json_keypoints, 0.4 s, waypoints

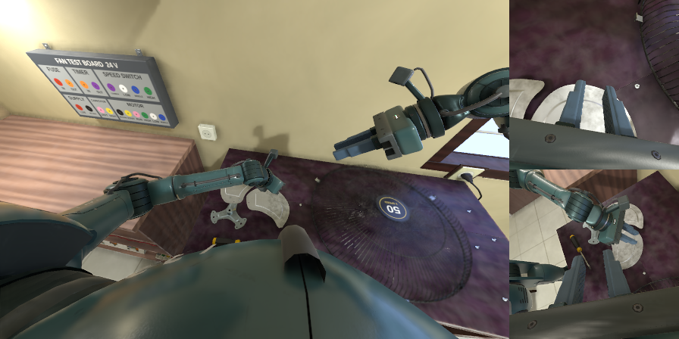R 420 -114 1137, 5 73 -68, 96 -22 -16, 24. L 520 9 857, 51 -37 -78, -59 -80 0, 23. Base. Head 11 49. Camera 106 16 1394, 65 13 -75, 20 -98 0
{"right": {"points": [413.7, -201.5, 1219.2, 398.6, -109.0, 1141.0, 440.8, -118.6, 1133.9]}, "left": {"points": [459.1, 53.9, 950.2, 507.0, -8.3, 857.0, 532.6, 26.3, 857.0]}, "base": [0.0, 0.0, 0.000], "head": [0.200, 0.850]}

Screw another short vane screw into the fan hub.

{"right": {"points": [419.3, -205.4, 1215.0, 396.9, -113.0, 1138.5, 440.9, -113.0, 1138.4]}, "left": {"points": [454.8, -33.3, 900.8, 493.2, -102.5, 808.1, 523.6, -72.0, 807.9]}, "base": [-0.1, 0.0, 0.000], "head": [0.201, 0.847]}
